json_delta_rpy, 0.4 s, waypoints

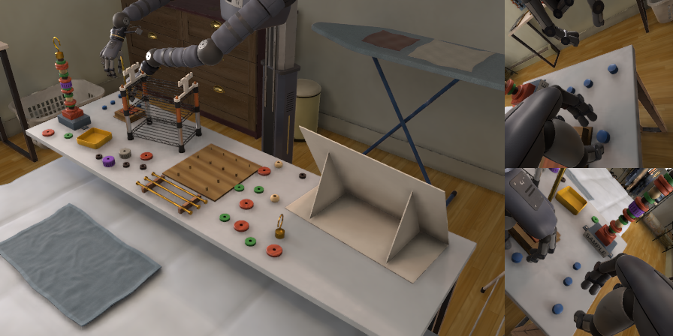R 509 -356 117, 0 0 -100, 85 53 -1, 31, tips 15 24 124, 23 70 125, 6 69 125, -10 40 66, -21 39 60. L 480 -217 44, 0 0 -100, -74 68 0, 31, tips 15 -24 125, 24 -70 126, 6 -70 125, -10 -40 66, -21 -39 59. Base. Camera 1143 1618 982, -47 -68 -57, -83 56 0

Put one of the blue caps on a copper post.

{"right": {"position": {"x": 0.0, "y": -0.1, "z": 0.0}, "thumb": {"thumb_x": 0.1, "thumb_y": -0.3, "thumb_z": 0.1}, "index": {"index_x": 0.0, "index_y": 0.1, "index_z": 0.0}, "middle": {"middle_x": 0.0, "middle_y": 0.2, "middle_z": 0.1}, "ring": {"ring_x": 0.0, "ring_y": 0.0, "ring_z": 0.1}, "little": {"little_x": 0.4, "little_y": -0.6, "little_z": -0.3}}, "left": {"position": {"x": -0.6, "y": 0.2, "z": -26.2}, "grip": 0.33, "thumb": {"thumb_x": 0.2, "thumb_y": 0.6, "thumb_z": -0.1}, "index": {"index_x": 0.0, "index_y": -0.6, "index_z": 0.0}, "ring": {"ring_x": 0.0, "ring_y": -0.2, "ring_z": 0.1}, "little": {"little_x": 0.3, "little_y": -0.1, "little_z": -0.7}}}
